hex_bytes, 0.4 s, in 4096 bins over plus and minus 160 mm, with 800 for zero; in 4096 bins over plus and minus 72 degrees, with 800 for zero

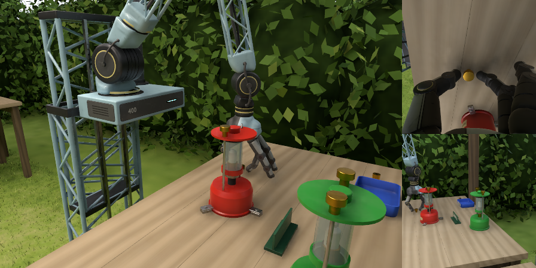R 140 396 890, 0 100 0, 89 0 -45, 34, tips 0 -30 175, 30 105 171, 0 27 178, -30 108 170. Camera 426, 0 31 95, 100 0 0

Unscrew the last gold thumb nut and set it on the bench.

8038036AE80080080EC498008148018008917838008008008008537AC
